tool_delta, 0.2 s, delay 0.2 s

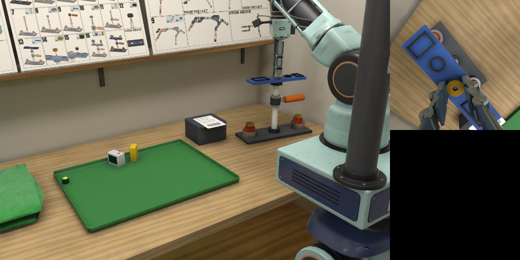R 290 317 1383, 0 100 0, -4 0 -100, 27. Base. Camera 568, -1 36 93, 100 2 0

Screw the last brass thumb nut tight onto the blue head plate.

R500500499500500600473
